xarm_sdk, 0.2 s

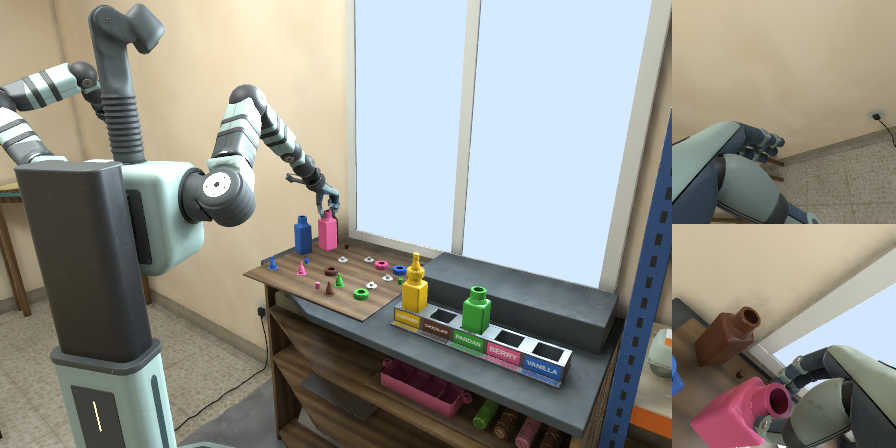R 602 -275 163, 0 0 -100, 83 -56 0, 24, tips 13 19 104, 20 57 105, 5 55 105, -9 34 51. L 441 332 393, 0 0 -100, -99 -17 0, 81, tips 13 10 103, 18 -89 104, 3 -89 105, -11 -90 102. Base. Camera -732 -675 593, 91 25 -32, 26 -97 -2
right.set_servo_cartesian([601.6, -274.6, 163.3, 179.9, 0.1, 55.6])
right.set_gripper_position(255)
right.move_thumb(12.8, 19.1, 104.4)
right.move_index(19.7, 56.6, 105.2)
right.move_middle(4.9, 55.3, 105.2)
right.move_ring(-8.7, 33.6, 51.4)
left.set_servo_cartesian([441.2, 332.0, 393.4, 180.0, 0.1, -80.3])
left.set_gripper_position(850)
left.move_thumb(12.6, 10.3, 103.3)
left.move_index(17.7, -89.0, 104.3)
left.move_middle(3.4, -89.5, 105.3)
left.move_ring(-10.6, -90.1, 102.1)
base.move(0.0, 0.0, 0.0)

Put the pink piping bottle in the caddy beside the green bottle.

right.set_servo_cartesian([574.7, -314.6, 181.1, 180.1, 0.2, 50.6])
right.set_gripper_position(103)
right.move_thumb(14.7, 40.6, 98.4)
right.move_index(18.2, 45.5, 102.1)
right.move_middle(5.0, 45.6, 101.6)
right.move_ring(-8.7, 34.1, 49.6)
left.set_servo_cartesian([440.5, 331.6, 393.7, 180.0, 0.1, -80.3])
